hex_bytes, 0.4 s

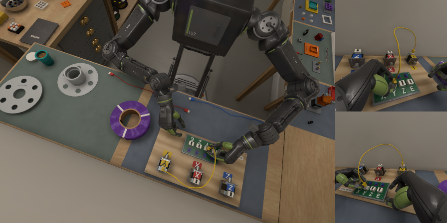R 102 636 151, 65 70 -30, -38 -5 -93, 14, tips 15 27 124, 15 67 126, 7 44 74, -10 40 66, -22 39 60. L 229 660 72, -72 65 25, 30 -3 95, 3, tips 12 -33 125, 16 -57 126, 6 -45 63, -10 -43 56, -22 -42 51. Base. Camera 717, 6 94 34, 100 -7 0

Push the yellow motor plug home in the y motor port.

800800800800800800DB88008008008008008008008008008008008008008008007D2803832800800800FFF8257AA7D280F8457DE800800800800800800800800800800800800
